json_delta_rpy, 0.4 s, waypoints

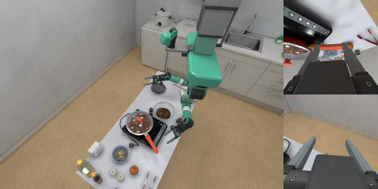R 397 -199 261, 91 0 -42, 0 -100 -1, 80. L 131 352 181, 54 24 -81, -40 92 0, 58. Base. Camera 243 900 1346, 11 -64 -76, -99 -17 0

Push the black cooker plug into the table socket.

{"right": {"position": {"x": 0.0, "y": -0.8, "z": 0.3}, "rotation": {"roll": -0.1, "pitch": 0.0, "yaw": -0.1}}, "left": {"position": {"x": 1.1, "y": -1.6, "z": 0.1}, "rotation": {"roll": -0.1, "pitch": 0.0, "yaw": 0.0}}, "base": {"forward": 111.8, "left": 39.3, "turn_left": -4.8}}
